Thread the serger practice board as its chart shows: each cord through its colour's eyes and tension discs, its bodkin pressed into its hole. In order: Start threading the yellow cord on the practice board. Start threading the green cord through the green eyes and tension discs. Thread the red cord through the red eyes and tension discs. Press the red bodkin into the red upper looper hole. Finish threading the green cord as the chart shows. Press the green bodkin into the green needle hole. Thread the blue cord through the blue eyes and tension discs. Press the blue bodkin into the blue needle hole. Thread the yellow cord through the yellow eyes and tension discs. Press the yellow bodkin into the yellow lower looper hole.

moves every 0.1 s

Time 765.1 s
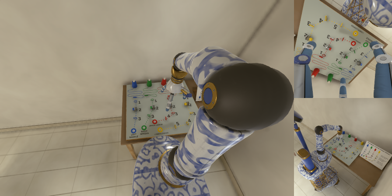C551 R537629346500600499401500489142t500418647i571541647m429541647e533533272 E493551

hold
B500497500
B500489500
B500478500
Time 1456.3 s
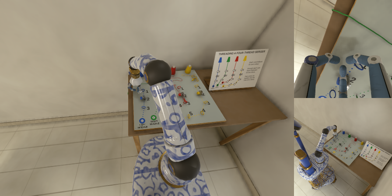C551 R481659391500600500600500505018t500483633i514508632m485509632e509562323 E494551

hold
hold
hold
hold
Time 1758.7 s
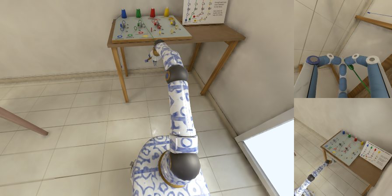C551 R516632457493579561491438578010t500487632i511507632m489506632e532578338 E494551

Rt500501500i499499500m500500501
Ri499499499m502499499
Rt500501500
Rt500500501i500500501m500500501
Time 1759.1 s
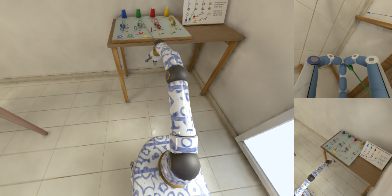C551 R516632457493579561491438578007t500488632i510506631m491505631e532578338 E494551

Rm499501501
hold
hold
hold
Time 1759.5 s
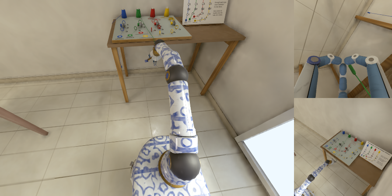C551 R516632457493579561491438578008t500488633i511506633m490506633e532578338 E494551

hold
hold
hold
hold
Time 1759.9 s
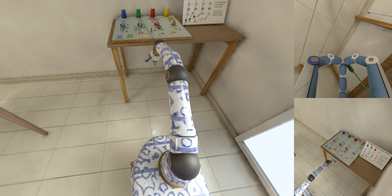C551 R516632457493579561491438578008t500488633i511506633m490506633e532578338 E494551

hold
hold
hold
hold
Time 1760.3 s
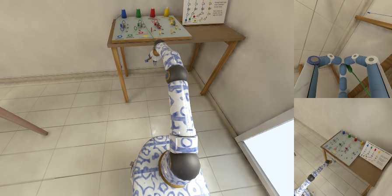C551 R516632457493579561491438578008t500488633i511506633m490506633e532578338 E494551

hold
hold
hold
R500499496t500497500i503502500m496502500
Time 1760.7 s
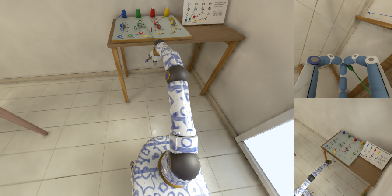C551 R516632457493579561491438578008t500488633i511506633m490506633e532578338 E494551

R501498491t500492500i507504500m493504500
R502497489i506504500
R502497488
R502497489
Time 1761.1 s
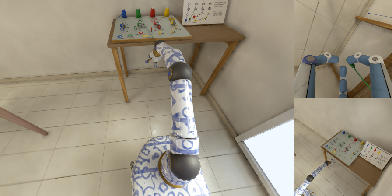C551 R516631452493579561491438578023t500480633i517510633m484510633e533571334 E494551

R502498490
R501499493
hold
hold
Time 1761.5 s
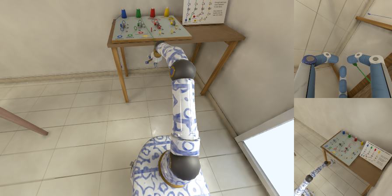C551 R517631449493579561491438578024t500479633i517510633m483510633e534568332 E494551

R500500500
hold
hold
hold
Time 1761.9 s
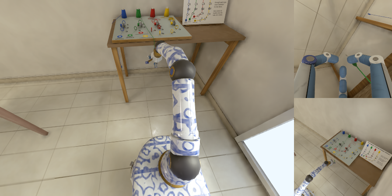C551 R517631449493579561491438578024t500479633i517510633m483510633e534568332 E494551

hold
hold
hold
hold
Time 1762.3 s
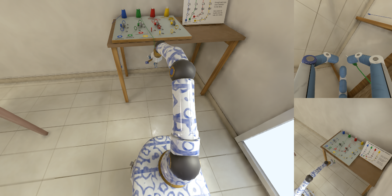C551 R517631449493579561491438578024t500479633i517510633m483510633e534568332 E494551

hold
hold
hold
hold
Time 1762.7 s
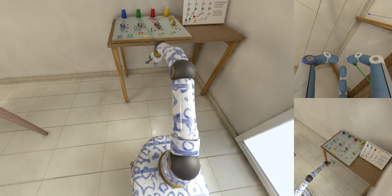C551 R517631449493579561491438578024t500479633i517510633m483510633e534568332 E494551

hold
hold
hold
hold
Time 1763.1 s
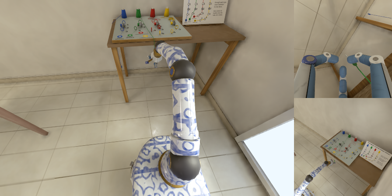C551 R517631449493579561491438578024t500479633i517510633m483510633e534568332 E494551

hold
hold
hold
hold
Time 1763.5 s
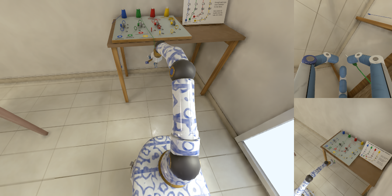C551 R517631449493579561491438578024t500479633i517510633m483510633e534568332 E494551

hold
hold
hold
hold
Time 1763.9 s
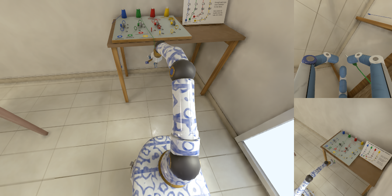C551 R517631449493579561491438578024t500479633i517510633m483510633e534568332 E494551

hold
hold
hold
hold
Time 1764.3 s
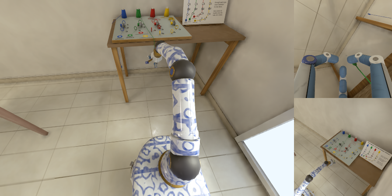C551 R517631449493579561491438578024t500479633i517510633m483510633e534568332 E494551

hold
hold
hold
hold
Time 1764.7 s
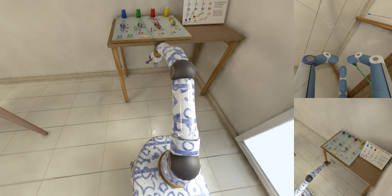C551 R517631449493579561491438578024t500479633i517510633m483510633e534568332 E494551

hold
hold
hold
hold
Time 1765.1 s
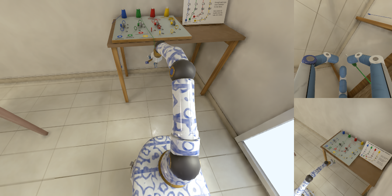C551 R517631449493579561491438578024t500479633i517510633m483510633e534568332 E494551

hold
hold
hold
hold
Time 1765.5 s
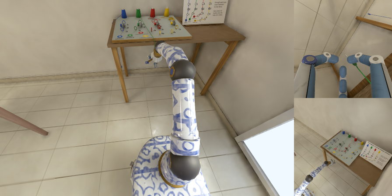C551 R517631449493579561491438578024t500479633i517510633m483510633e534568332 E494551

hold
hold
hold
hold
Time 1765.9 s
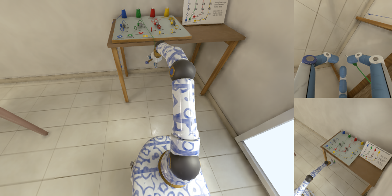C551 R517631449493579561491438578024t500479633i517510633m483510633e534568332 E494551

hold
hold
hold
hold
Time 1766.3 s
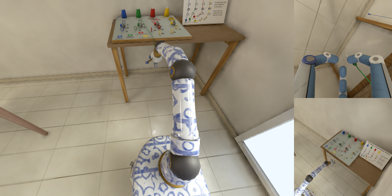C551 R517631449493579561491438578024t500479633i517510633m483510633e534568332 E494551

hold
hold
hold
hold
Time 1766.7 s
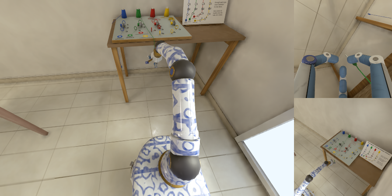C551 R517631449493579561491438578024t500479633i517510633m483510633e534568332 E494551

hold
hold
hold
R500500503
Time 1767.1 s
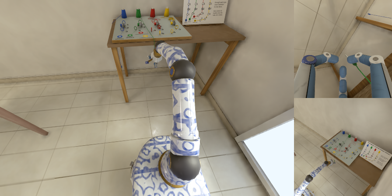C551 R517631449493579561491438578024t500479633i517510633m483510633e534568332 E494551

R499501506
R499501508
R499501508
R499501508
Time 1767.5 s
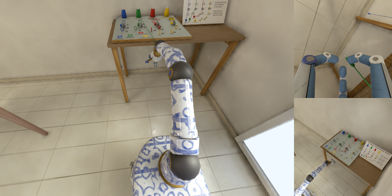C551 R516631453493579561491439578024t500479633i517510633m483510633e533572335 E494551

R498501508
R499501508
R499500507
R499500505
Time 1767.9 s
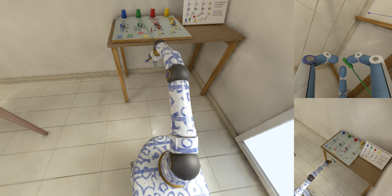C551 R516632456493579561491439578024t500479633i517510633m483510633e532577337 E494551

R499500504
R500500503
hold
R500499500
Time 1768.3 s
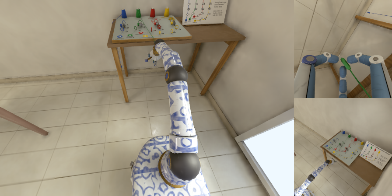C551 R516632457493579561491438578024t500479633i517510633m483510633e532579338 E494551

hold
hold
hold
hold
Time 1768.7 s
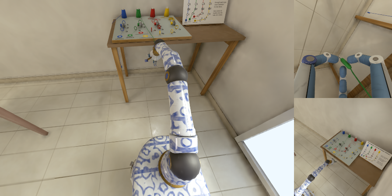C551 R516632457493579561491438578024t500479633i517510633m483510633e532579338 E494551

hold
hold
hold
hold
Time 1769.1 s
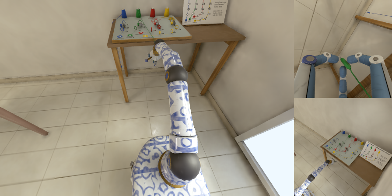C551 R516632457493579561491438578024t500479633i517510633m483510633e532579338 E494551

hold
hold
hold
hold
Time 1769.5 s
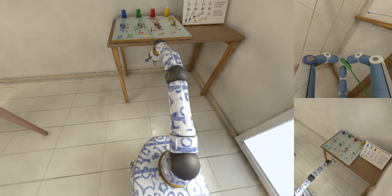C551 R516632457493579561491438578024t500479633i517510633m483510633e532579338 E494551

hold
hold
hold
hold
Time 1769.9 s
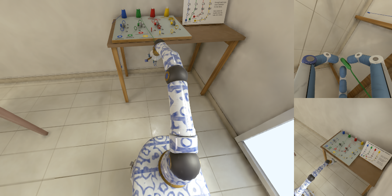C551 R516632457493579561491438578024t500479633i517510633m483510633e532579338 E494551

hold
Rt500502499i499499499m501499499
Rt500503499i498498499m502498499
Rt500501500i499499500m501500500
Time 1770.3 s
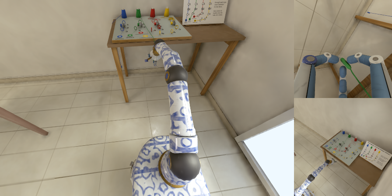C551 R516632457493579561491438578022t500481632i516509632m484509632e532579338 E494551

Rt500502499i498499499m502499499
hold
Rt500501500i499500500m501500500
Ri499499500m501499500
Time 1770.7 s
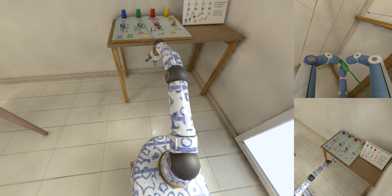C551 R516632457493579561491438578019t500483632i515509631m485509631e532579338 E494551

Ri499499500
Rt500501501i500500501m500500501
Rt500501500i499499500m501499500
Ri500500501m500500501
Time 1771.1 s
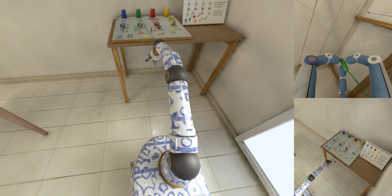C551 R516632457493579561491438578017t500483633i514508632m486508632e532579338 E494551

hold
hold
hold
hold
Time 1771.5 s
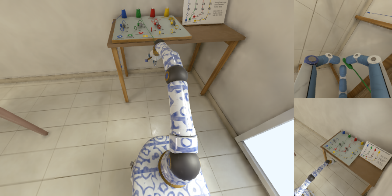C551 R516632457493579561491438578017t500484632i514508633m486508633e532579338 E494551

hold
hold
hold
hold
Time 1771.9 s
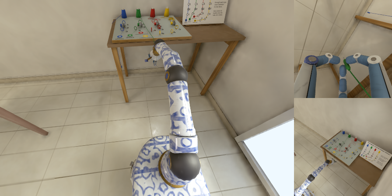C551 R516632457493579561491438578017t500484632i514508633m486508633e532579338 E494551

hold
hold
hold
hold
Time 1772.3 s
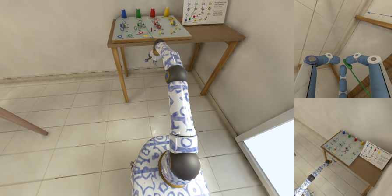C551 R516632457493579561491438578017t500484632i514508633m486508633e532579338 E494551

hold
hold
Rt500497500i503502500m497502500
hold
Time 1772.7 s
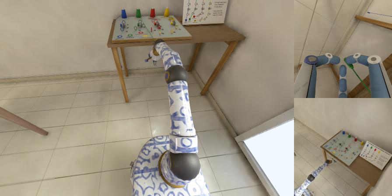C551 R516632457493579561491438578018t500483632i515508633m485508633e532579338 E494551

Rt500497500
hold
hold
hold
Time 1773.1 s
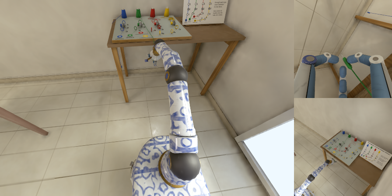C551 R516632457493579561491438578024t500480632i517510633m483510633e532579338 E494551

hold
hold
hold
hold
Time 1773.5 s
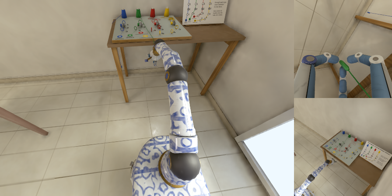C551 R516632457493579561491438578024t500480632i517510633m483510633e532579338 E494551

hold
hold
hold
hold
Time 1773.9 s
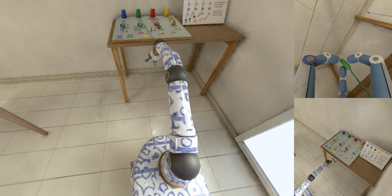C551 R516632457493579561491438578024t500480632i517510633m483510633e532579338 E494551

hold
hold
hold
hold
